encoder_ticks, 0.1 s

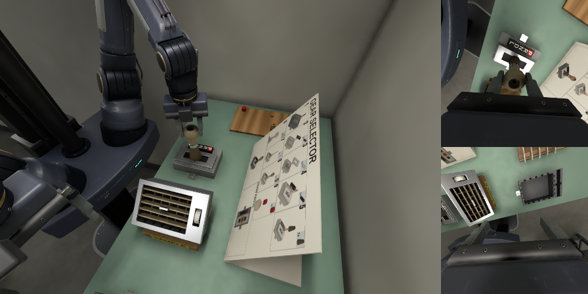R joints -14 4 -1 100 -20 81 17, 380 -220 284, 0 0 -100, 0 -100 0, 110. L joints -27 11 -11 119 -21 57 149, 353 161 171, 1 0 -100, 86 51 0, 45. Torso joints 539. Base. Camera 632 -181 592, -31 58 -75, 89 45 -2
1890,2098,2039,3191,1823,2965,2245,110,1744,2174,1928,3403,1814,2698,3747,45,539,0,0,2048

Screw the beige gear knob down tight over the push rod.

1889,2097,2039,3191,1823,2964,2246,110,1775,2169,1964,3406,1805,2697,3441,39,539,0,0,2048
